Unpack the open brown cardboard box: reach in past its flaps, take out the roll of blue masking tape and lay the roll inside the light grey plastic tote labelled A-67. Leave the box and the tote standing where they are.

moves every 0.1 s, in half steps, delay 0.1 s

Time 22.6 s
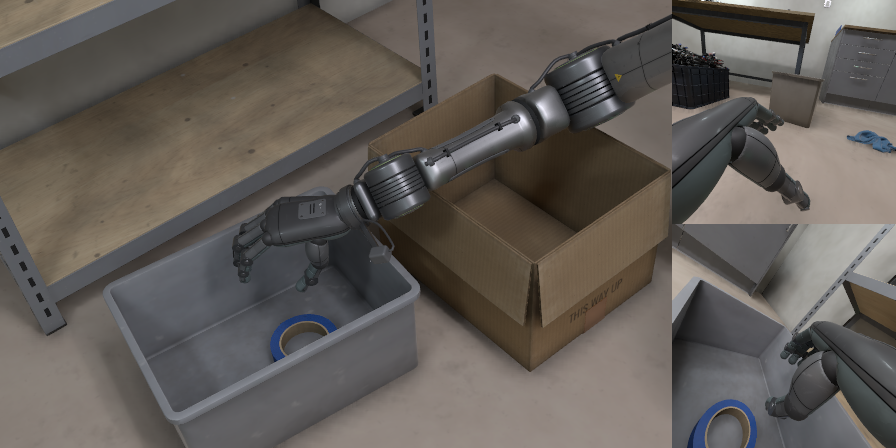C543 R446734476453588504411454498069t518512648i525600649m505600649r485600645l467603630e569693518 L677728272423562512539532586114t518513647i525376648m505376649r485375645l467377622e797674326

R562394493498504534500
R554410495498506524500
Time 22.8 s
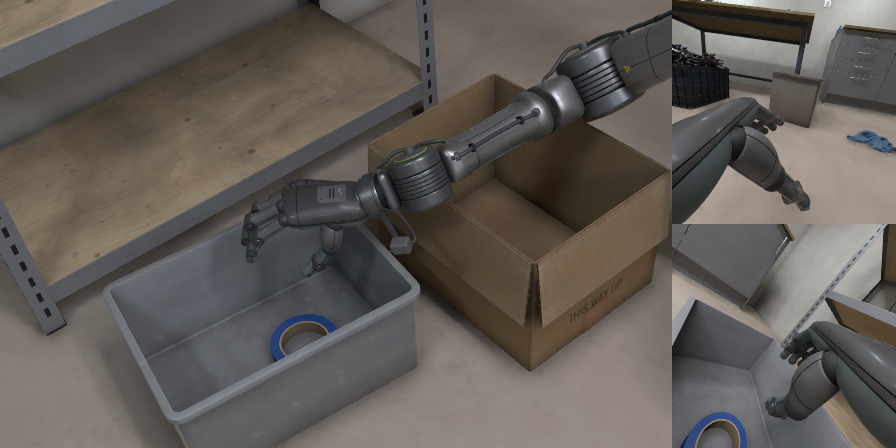C543 R451725476443582504418443499069t518512648i525599649m505600649r485600645l467603630e574693523 L677728272423562512539532586114t518513647i525376648m505376649r485375645l467377622e797674326

R541434494496504515500
hold
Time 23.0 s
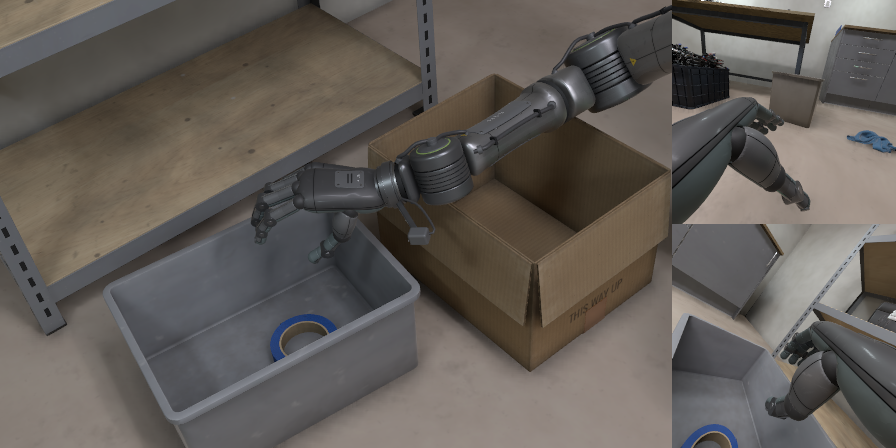C543 R455717476437578504422437500069t518512648i525599649m505600649r485600645l467603630e577692527 L677728272423562512539532586114t518513647i525376648m505376649r485375645l467377622e797674326

R512482499500502503500
hold
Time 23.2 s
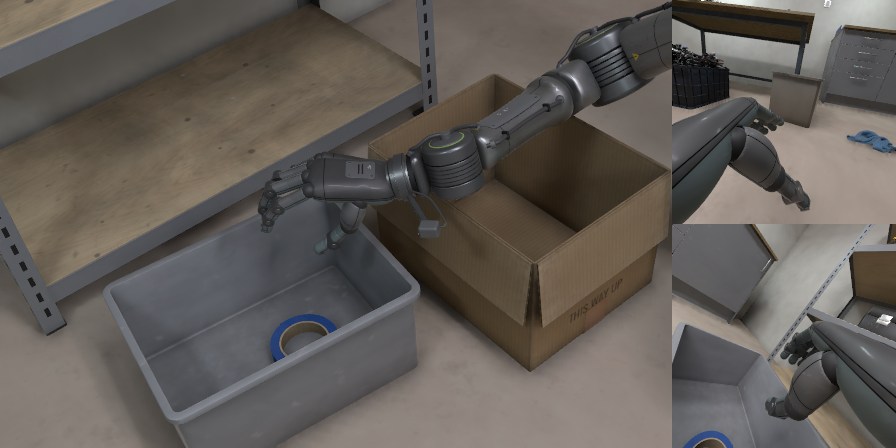C543 R458713475435576504424435501069t518512648i525599649m505600649r485600645l467603630e578691529 L677728272423562512539532586114t518513647i525376648m505376649r485375645l467377622e797674326

hold
R500496500
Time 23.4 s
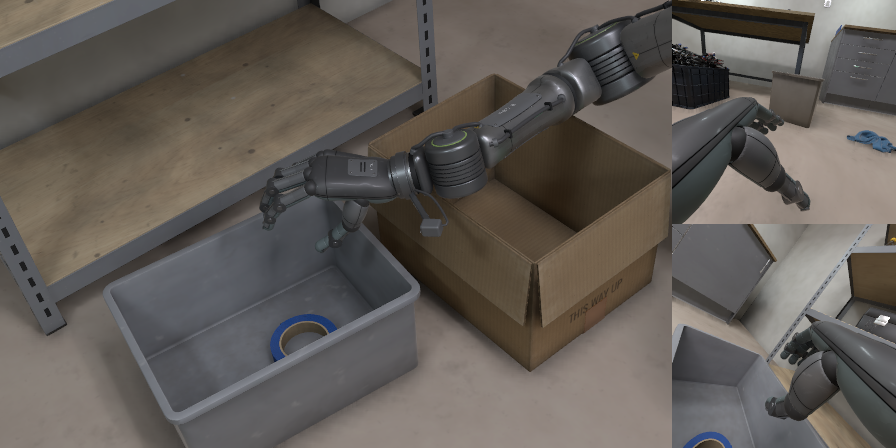C543 R458712475435576504424434502069t518512648i525599649m505600649r485600645l467603630e578691529 L677728272423563512539532586114t518513647i525376648m505376649r485375645l467377622e797674326

hold
hold
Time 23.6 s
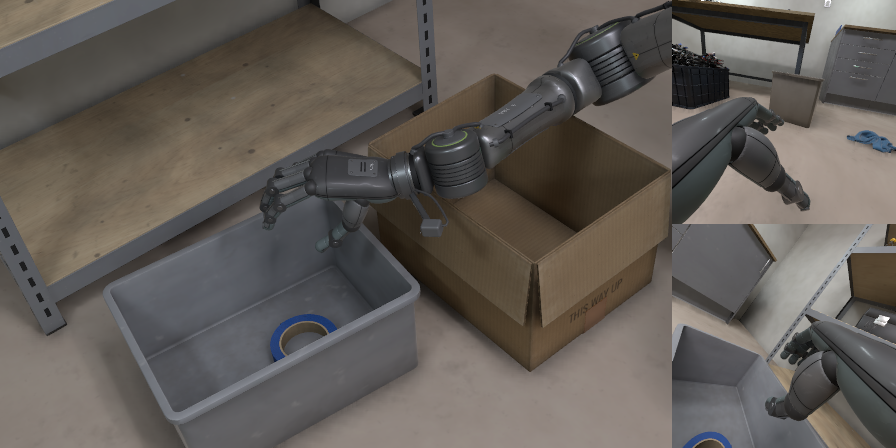C543 R458712475435576505424435502069t518512648i525599649m505600649r485600645l467603630e578691529 L677728272423563512539532586114t518513647i525376648m505376649r485375645l467377622e797674326

hold
hold
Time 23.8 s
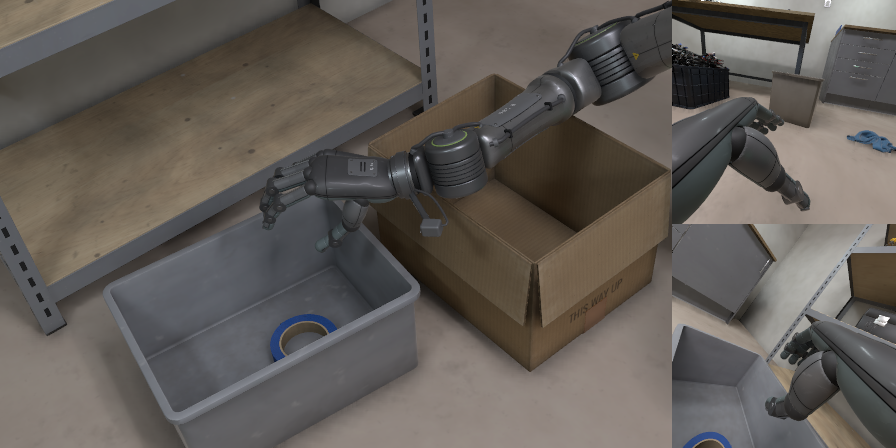C543 R458712475435576505424435502069t518512648i525599649m505600649r485600645l467603630e578691529 L677728272423563512539532586114t518513647i525376648m505376649r485375645l467377622e797674326

hold
hold
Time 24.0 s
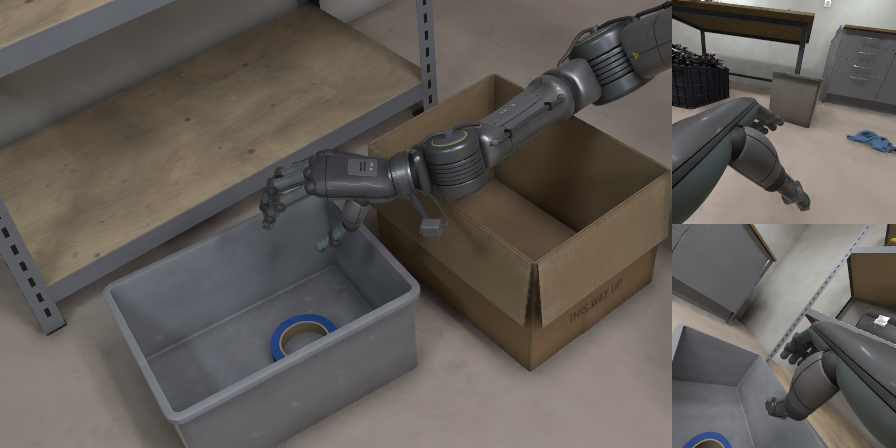C543 R458712475435576505424435502069t518512648i525599649m505600649r485600645l467603630e578691529 L677728272423563512539532586114t518513647i525376648m505376649r485375645l467377622e797674326

hold
hold
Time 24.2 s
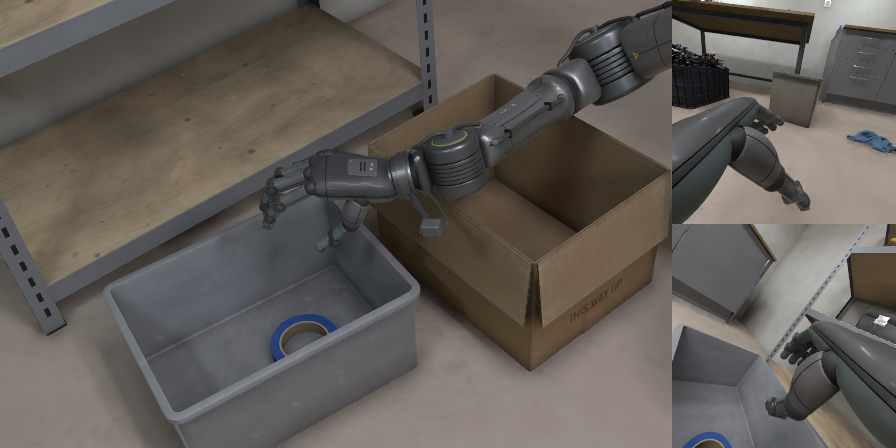C543 R458712475435576505424435502069t518512648i525599649m505600649r485600645l467603630e578691529 L677728272423563512539532586114t518513647i525376648m505376649r485375645l467377622e797674326

done
